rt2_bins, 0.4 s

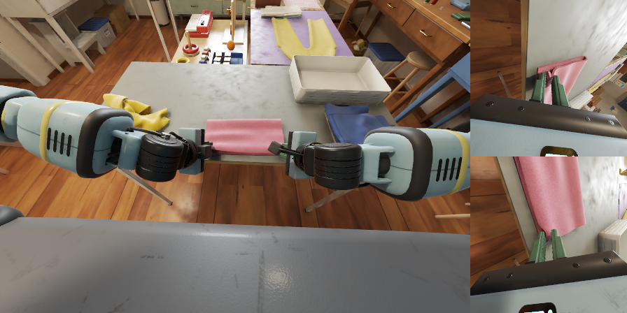R 469 -131 28, 63 19 -75, 76 -1 64, 13. L 470 95 25, 62 -24 -75, 77 -2 64, 13. Base. Camera 202 2 429, 51 2 -86, 4 -100 0

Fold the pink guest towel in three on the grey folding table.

0 109 128 149 126 145 127 225 109 128 149 130 147 130 225 128 128 128
